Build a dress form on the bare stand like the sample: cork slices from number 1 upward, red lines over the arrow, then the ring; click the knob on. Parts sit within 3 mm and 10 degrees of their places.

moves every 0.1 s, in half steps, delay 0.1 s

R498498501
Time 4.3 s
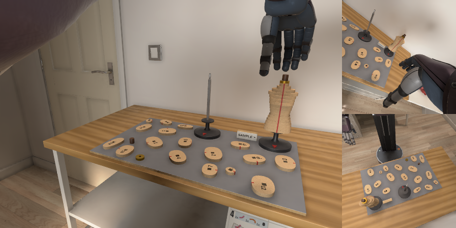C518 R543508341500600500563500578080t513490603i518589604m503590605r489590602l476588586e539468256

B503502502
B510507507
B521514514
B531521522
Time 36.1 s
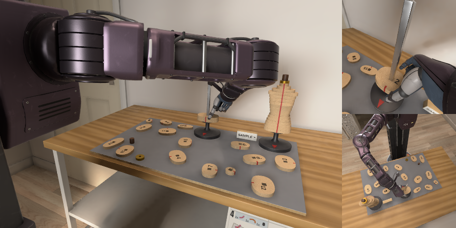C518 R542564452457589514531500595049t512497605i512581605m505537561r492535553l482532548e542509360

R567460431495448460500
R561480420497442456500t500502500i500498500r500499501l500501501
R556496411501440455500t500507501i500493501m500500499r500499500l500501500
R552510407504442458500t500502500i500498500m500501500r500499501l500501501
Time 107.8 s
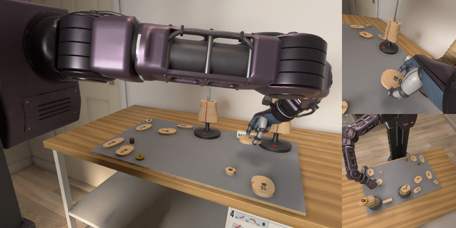C518 R562564407461592500502501600029t513509605i512565605m505536558r492533552l483533547e544506332

R460382573501516504500i502486498r500500498
R460384573501516504500
R457386573501518504500m500500498r500500498l500501498
R454386575500520503500e500464537
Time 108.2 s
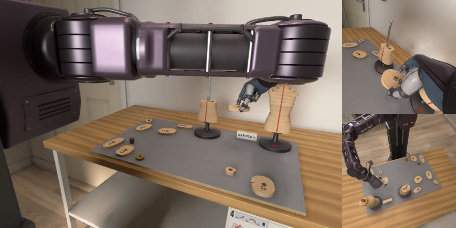C518 R556545420459591505511500599029t513509604i513565605m505536556r492533550l482533545e545502334

R451386578500522503500e499460543
R449394582500524500500m500501498r500501499l500501499e497454552
R446406588502526499500
R445428590500526497500
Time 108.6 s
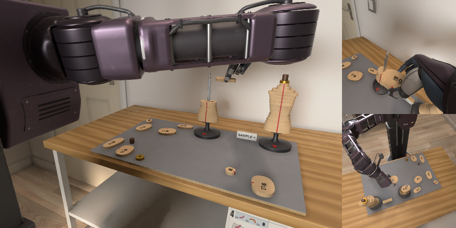C518 R546522437460591511528500596029t513509604i513565605m505537553r492534548l482535543e544493345

R448460588499526496500
R458490572498524494500r500501499
R472510547498516494500
R484512524499510496500
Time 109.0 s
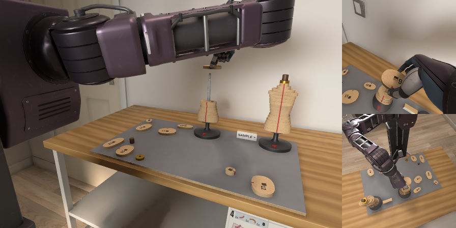C518 R539517451465592515541501591029t513509604i513565605m505537553r492535548l482535543e542489355

R494508508
Rr499501499
hold
hold
R496508498500504500500
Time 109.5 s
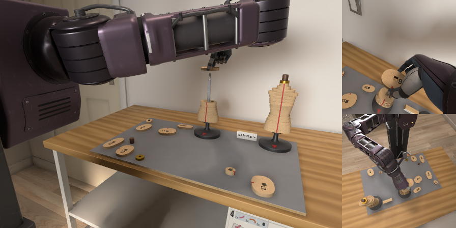C518 R538519453466593516544500590029t513509604i513565605m505537553r491536547l482535543e542488358

R496516498500510500500
R497524500
R499526498
R499528498
